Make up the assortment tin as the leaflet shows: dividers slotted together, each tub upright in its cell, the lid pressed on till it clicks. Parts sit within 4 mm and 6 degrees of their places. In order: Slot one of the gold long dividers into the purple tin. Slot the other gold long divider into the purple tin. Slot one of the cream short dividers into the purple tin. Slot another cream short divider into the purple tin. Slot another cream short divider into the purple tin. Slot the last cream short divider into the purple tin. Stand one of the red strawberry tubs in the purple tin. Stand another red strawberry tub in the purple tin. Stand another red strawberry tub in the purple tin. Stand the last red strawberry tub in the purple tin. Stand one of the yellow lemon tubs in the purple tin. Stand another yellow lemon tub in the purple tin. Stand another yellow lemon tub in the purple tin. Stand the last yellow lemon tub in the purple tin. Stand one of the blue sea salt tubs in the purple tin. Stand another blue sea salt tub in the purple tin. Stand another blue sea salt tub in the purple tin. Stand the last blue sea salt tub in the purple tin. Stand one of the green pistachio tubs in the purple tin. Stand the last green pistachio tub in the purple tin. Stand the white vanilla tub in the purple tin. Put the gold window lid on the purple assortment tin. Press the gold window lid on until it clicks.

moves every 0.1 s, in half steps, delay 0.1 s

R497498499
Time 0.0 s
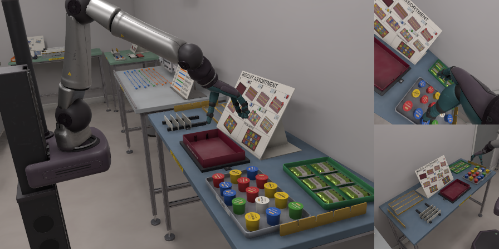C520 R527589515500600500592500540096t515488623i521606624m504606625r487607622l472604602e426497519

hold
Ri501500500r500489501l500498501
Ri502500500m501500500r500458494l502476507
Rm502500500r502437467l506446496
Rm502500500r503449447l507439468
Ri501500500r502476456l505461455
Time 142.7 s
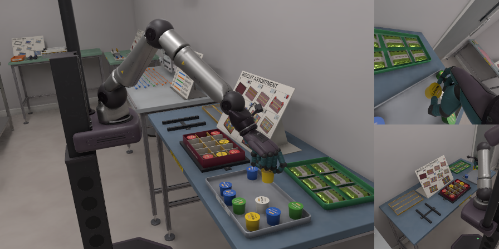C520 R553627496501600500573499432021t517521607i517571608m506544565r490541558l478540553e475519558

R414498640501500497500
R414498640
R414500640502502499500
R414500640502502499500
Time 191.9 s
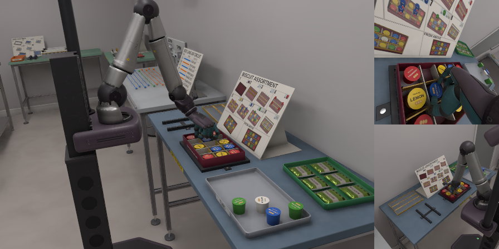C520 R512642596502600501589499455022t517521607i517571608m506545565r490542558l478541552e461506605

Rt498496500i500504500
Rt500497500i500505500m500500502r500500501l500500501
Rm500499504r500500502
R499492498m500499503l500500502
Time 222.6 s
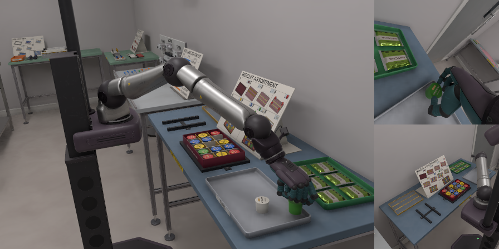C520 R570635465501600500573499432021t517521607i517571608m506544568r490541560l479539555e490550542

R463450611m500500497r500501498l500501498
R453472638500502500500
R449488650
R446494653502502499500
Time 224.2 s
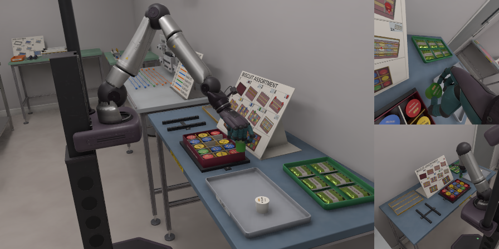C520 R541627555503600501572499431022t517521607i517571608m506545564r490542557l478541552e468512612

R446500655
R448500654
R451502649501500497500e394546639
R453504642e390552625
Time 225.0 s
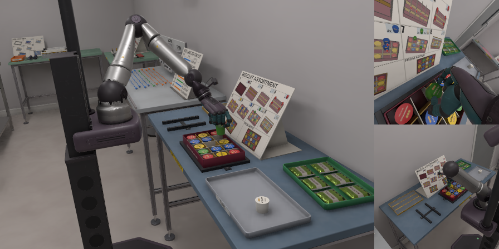C520 R526628598505600502572498430022t517521607i517571608m506545564r490542557l478541552e440524649

R495510510
hold
hold
hold
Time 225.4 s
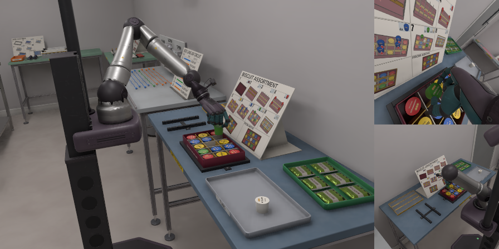C520 R525629601504600502572498430022t517521607i517571608m506545564r490542557l478541552e440525650

R499500498
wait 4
R500500494
hold
hold
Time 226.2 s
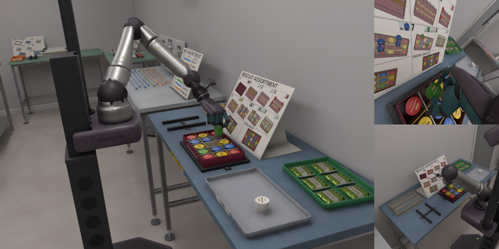C520 R525630600504600502572499430022t517521607i517571608m506545564r490542557l478541552e440525650

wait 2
R499508498502500499500
R497518499503500497500
R497532499
R497542499
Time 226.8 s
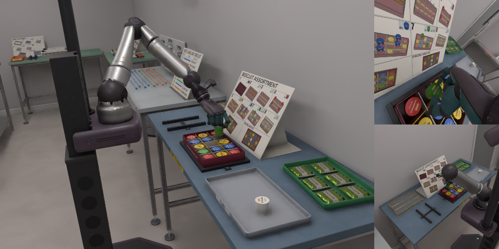C520 R525631600505600503572499430022t517521607i517571608m506545564r490542557l478541552e442525649

R499548498
R499546496
R499538498502500499500
R499528496
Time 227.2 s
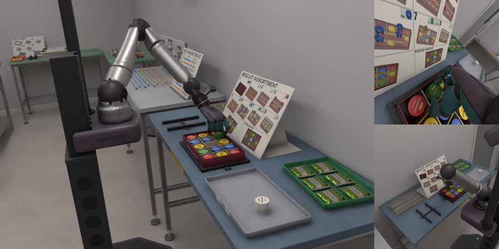C520 R526639601505600503572498430022t517521607i517571608m506545564r490542557l478541552e447527650

hold
hold
hold
hold
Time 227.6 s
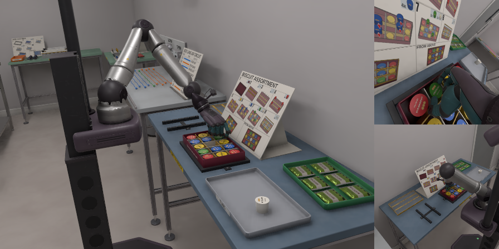C520 R526641601505600504572499430022t517521607i517571608m506545564r490542557l478541552e449527649

Rt500502499i500496498
Rt500501500i500498500
Rt500499500i500501500
R497500499t499497500i500504500
Rt499495500i500505500
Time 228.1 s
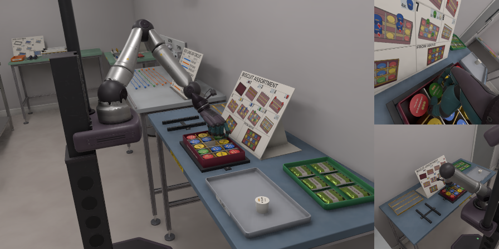C520 R526641600505600504572499430022t517520607i517571608m506545564r490542557l478541552e449527649

hold
Rt499498500
Rt500498500
R499498498
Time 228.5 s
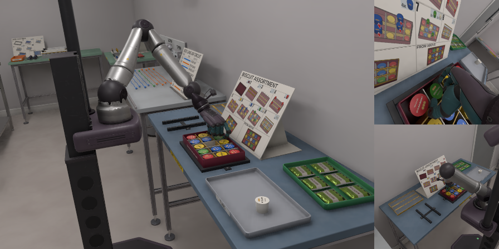C520 R525641601505600504572499430028t516517607i517576608m506545564r490542557l478541552e449527649

R499484498
R499468492
R506450466t500501500m500499503r500500502l500499502
R511442433500498500500t500502500m500499505
R518452391498496501500i499500499m500499507r500498506l500499505
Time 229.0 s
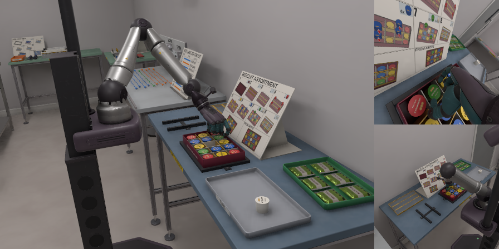C520 R526638600505600504572499430029t516516607i517576608m506544565r490542557l478541552e447525648

R523470361499494503500m500500506r500499504
R527486346m500500505r499500504
R527492341498494501500r500500502l500500502
R527494341498494501500r500500502
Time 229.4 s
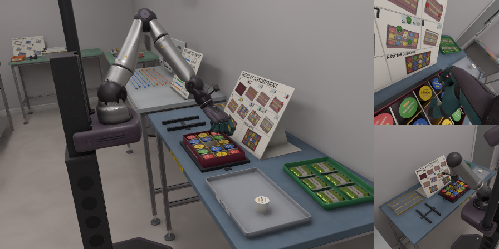C520 R530632578504600503574500432027t516517607i516576607m506543573r490541563l478540557e461513623

R527496339498494501500r500500502
R528496337498494501500r500500502l501500501
R527496333498494501500
R526496331r500499501
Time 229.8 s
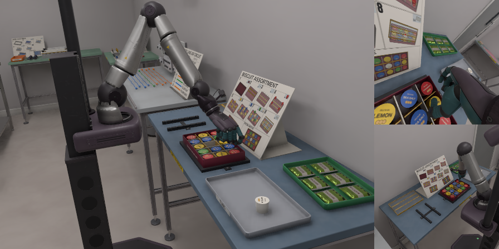C520 R534632556503600503576500435027t516517607i516576607m506543574r490541565l478540558e468509602

R526496331498494501500l500499501
R526498331
R526498331498494501500
R526498331498494501500
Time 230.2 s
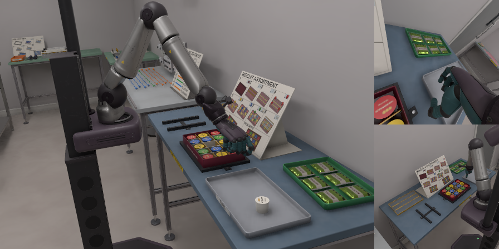C520 R539632527501600502578500438027t516517607i516576607m506543574r490540566l479539560e471512570

R526498331
R526498331497494499500
R525498334
R523500341498494501500
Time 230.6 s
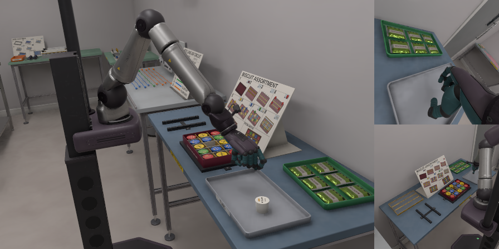C520 R544632500500600501580500440027t516517607i516576607m506543574r490540566l478539560e469519548

R521504349
R518510378498496501500
R513514411
R507514451
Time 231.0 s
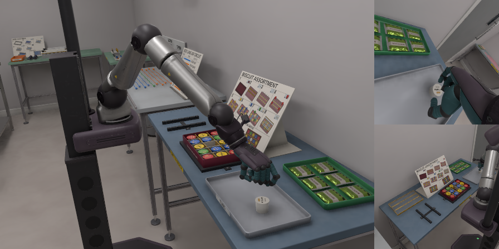C520 R548633477499600501582501442027t516517607i516576607m506543574r490540566l478539560e468530534

R501512477
R500508494
hold
hold
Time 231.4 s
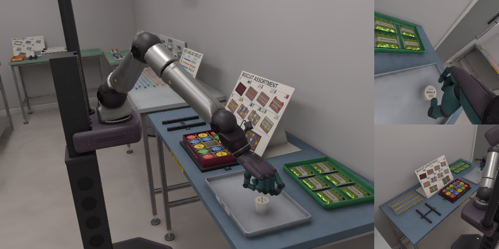C520 R549635473500600500582500443027t516517607i516576607m506543574r490540566l478539560e468532532

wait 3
R497498503
R496496506
hold
hold
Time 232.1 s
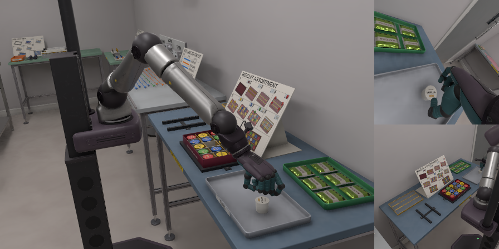C520 R549635473500600500582500443027t516517607i516576607m506543574r490540566l478539560e468532532

hold
hold
R498506501500498500500t500499500i500502500
R498514501
R497528499
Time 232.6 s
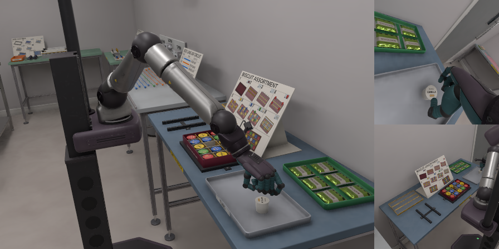C520 R549636473500600500582500443028t516517607i516577607m506543574r490540566l478539560e468533532

R497534499
R496532501
R496524501
R496514501
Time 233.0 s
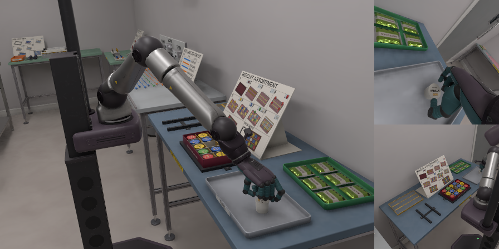C520 R549641473500600500582500443029t516516607i516578607m506543574r490540566l478539560e469535530

hold
hold
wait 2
Rt501506499i501495500
hold
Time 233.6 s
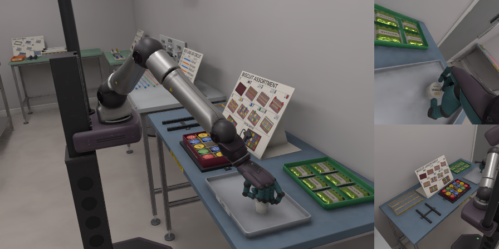C520 R549642473500600500582500443029t516516607i516578607m506543574r490540566l478539560e469536530

Ri500495500
Ri500495500
Rt499497500i499500500
Rt499500499i500498499m500500499r500500499l500501499
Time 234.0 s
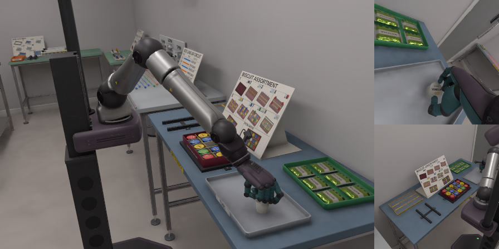C520 R549642473500600500582500443021t517521606i517573608m506543574r490540566l478539560e469536530

Rt500502499i501497499m500500497r500500497l501500497
Rt500503500l501500497
Rt501504500i501496500m500500497r500500497l501501497
Rm500500497r500500497l501500497
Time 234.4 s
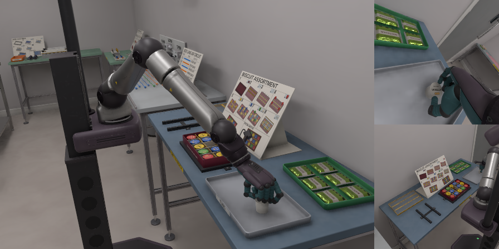C520 R549642473500600500582500443021t516521606i517571607m506543571r490540564l479539557e469536530

R499492503m500500497r500500497l500500498
R499478503i500496499m500500497r500500497l500500498
R497454505
R496424508m500500497r500501498l500501498
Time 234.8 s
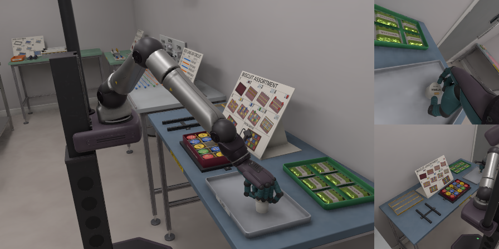C520 R549641473500600500582500443021t517521607i517571608m506544567r490540560l479540554e469534530

R489416531501498497500
R479426568
R468450606502496499500m500501499r500501499l500501499
R460470633502496499500
